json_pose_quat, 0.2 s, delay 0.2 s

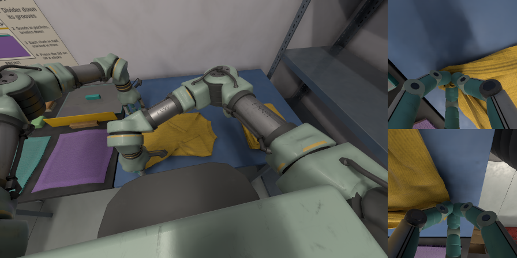R 320 151 25, 0 17 -99, -85 52 8, 0, tips 0 -7 148, 4 5 148, -7 6 148. L 615 168 28, 0 1 -100, -4 -100 -1, 2, tips 0 7 147, 9 -5 148, -9 -6 146. Base. Head -12 54. Camera 98 -13 551, 57 -12 -82, -20 -98 0
{"right": {"position": [0.320, 0.151, 0.025], "rotation": [0.042, -0.483, 0.871, 0.072], "gripper": 0.000, "thumb": [0.000, -0.007, 0.148], "index": [0.004, 0.005, 0.148], "middle": [-0.007, 0.006, 0.148]}, "left": {"position": [0.615, 0.168, 0.028], "rotation": [0.003, -1.000, 0.021, 0.001], "gripper": 0.002, "thumb": [0.000, 0.007, 0.147], "index": [0.009, -0.005, 0.148], "middle": [-0.009, -0.006, 0.146]}, "base": [0.000, 0.000, 0.000], "head": [-0.202, 0.950]}

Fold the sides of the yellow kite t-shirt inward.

{"right": {"position": [0.320, 0.133, 0.022], "rotation": [0.030, -0.484, 0.873, 0.052], "gripper": 0.042, "thumb": [0.000, 0.024, 0.127], "index": [-0.029, -0.017, 0.115], "middle": [0.026, -0.016, 0.116]}, "left": {"position": [0.614, 0.150, 0.024], "rotation": [-0.001, -1.000, 0.018, 0.000], "gripper": 0.034, "thumb": [0.000, -0.020, 0.128], "index": [-0.025, 0.014, 0.118], "middle": [0.023, 0.013, 0.119]}, "head": [-0.204, 0.950]}
